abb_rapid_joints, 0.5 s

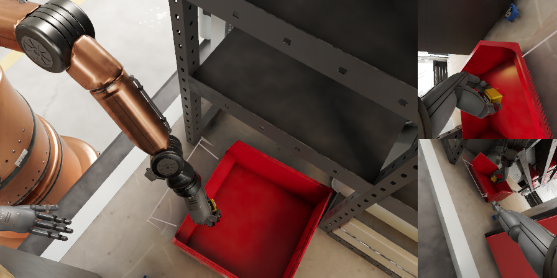R joints 29 66 32 142 -164 61 110, 353 -37 692, 5 3 -100, 89 45 6, 22, tips 46 87 63, 22 118 84, 4 125 90, -15 122 82. L joints 5 68 -10 73 39 1 -105, 656 224 675, 21 41 -89, -72 68 14, 25, tips 13 -17 104, 17 -57 106, 3 -54 105, -10 -51 102. Torso joints 15. Camera 780 47 1554, -24 34 -91, 82 58 0
T_ROB_R: MoveAbsJ [29.4,66.3,31.9,142.2,-163.6,60.8,110.4], vmax, fine, tool0;
T_ROB_R: g_MoveTo 21.8;
T_ROB_R: Set_thumb [46.3,87.3,62.6];
T_ROB_R: Set_index [22.1,118.2,84.5];
T_ROB_R: Set_middle [4.0,125.2,90.2];
T_ROB_R: Set_ring [-14.9,121.8,81.7];
T_ROB_L: MoveAbsJ [5.0,67.6,-9.6,73.1,38.9,1.4,-104.5], vmax, fine, tool0;
T_ROB_L: g_MoveTo 25.5;
T_ROB_L: Set_thumb [13.2,-17.4,104.4];
T_ROB_L: Set_index [17.3,-56.9,105.6];
T_ROB_L: Set_middle [3.1,-54.1,105.3];
T_ROB_L: Set_ring [-10.1,-51.0,102.4];
Set_torso [15.0];

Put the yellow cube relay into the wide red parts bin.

T_ROB_R: g_MoveTo 21.5;
T_ROB_R: Set_thumb [46.3,86.8,62.5];
T_ROB_R: Set_index [22.5,119.9,81.3];
T_ROB_R: Set_middle [4.0,125.2,89.2];
T_ROB_R: Set_ring [-14.9,122.0,81.6];
T_ROB_L: MoveAbsJ [8.5,85.5,-14.0,49.6,39.0,6.7,-99.9], vmax, fine, tool0;
T_ROB_L: g_MoveTo 10.9;
T_ROB_L: Set_thumb [14.0,-35.5,99.5];
T_ROB_L: Set_index [17.7,-47.6,102.4];
T_ROB_L: Set_middle [3.4,-48.8,103.2];
T_ROB_L: Set_ring [-10.5,-48.4,101.6];
